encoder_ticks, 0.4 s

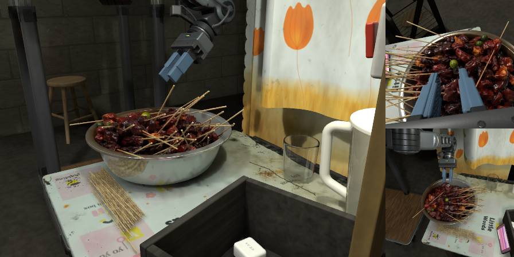R joints 30 110 -118 124 82 -105 -3, 740 -35 228, 14 -75 -64, -99 -10 -11, 29. Torso joints 170. Camera 1474 -416 393, -80 49 -35, 52 85 -1
2390,3301,705,3454,2985,853,2011,29,170

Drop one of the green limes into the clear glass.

2393,3298,700,3445,2983,855,2018,29,170
